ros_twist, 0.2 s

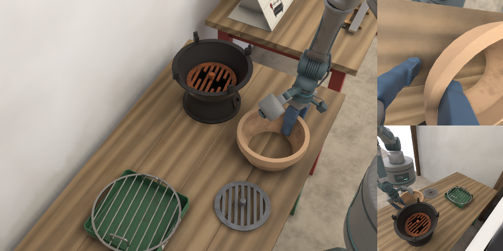R 465 -59 26, -1 28 -96, 0 96 28, 40. Camera -1 787 1218, 46 -42 -78, -70 -72 -3

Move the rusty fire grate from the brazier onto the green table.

twist: {linear: {x: 0.000, y: 0.000, z: 0.000}, angular: {x: 0.00, y: 0.00, z: 0.00}}
gripper: {position: 0.040}
